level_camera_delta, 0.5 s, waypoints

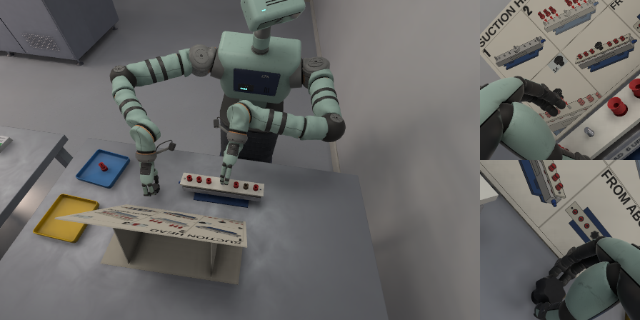R -265 720 384, 0 100 0, -8 0 -100, 31, tips 13 16 104, 20 59 105, 5 59 105. L -11 634 396, -11 98 -18, 12 19 97, 59, tips 13 -3 104, 20 -75 106, 5 -75 105. Base. Camera 1611, 5 81 58, 100 -6 0

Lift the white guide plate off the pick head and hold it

R536430505497502491529t500488500i500516500m501516500 L489535487515500488501t500500500i500500500m500501500 B500500500
